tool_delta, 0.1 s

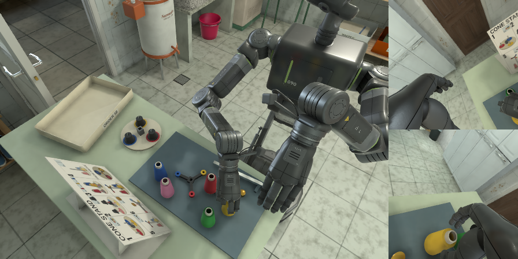R 115 835 358, 0 100 0, 2 0 -100, 50, tips 15 14 125, 24 79 126, 7 79 125, -10 40 66, -22 39 59. L 183 561 281, 0 100 0, 56 0 83, 96, tips 15 12 123, 21 -106 124, 4 -106 125, -13 -107 122, -28 -104 102. Camera 941, -1 78 63, 100 1 0

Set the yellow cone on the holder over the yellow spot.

R500500513500500500501t500500500i500500500r500500500l500500500 L500500500
